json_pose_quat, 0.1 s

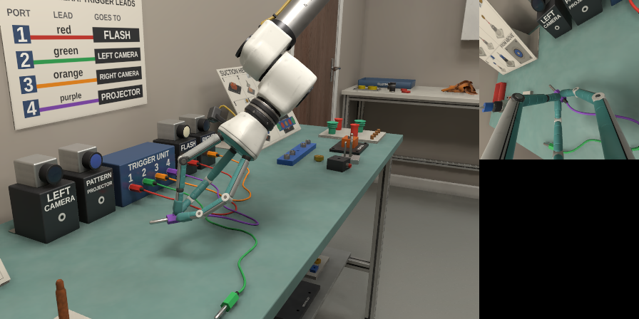R 521 142 84, 26 64 -72, -27 -67 -70, 2, tips 0 -2 194, 10 3 198, -10 3 198. Base. Camera -27 539 371, 68 -67 -28, -70 -71 0
{"arm": {"position": [0.521, 0.142, 0.084], "rotation": [0.368, -0.910, 0.177, -0.072], "gripper": 0.002, "thumb": [0.000, -0.002, 0.194], "index": [0.010, 0.003, 0.198], "middle": [-0.010, 0.003, 0.198]}, "base": [0.000, 0.000, 0.000]}

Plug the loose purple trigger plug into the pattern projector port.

{"arm": {"position": [0.560, 0.136, 0.086], "rotation": [0.362, -0.885, 0.270, -0.112], "gripper": 0.020, "thumb": [0.000, 0.009, 0.190], "index": [-0.017, -0.009, 0.185], "middle": [0.017, -0.010, 0.185]}}
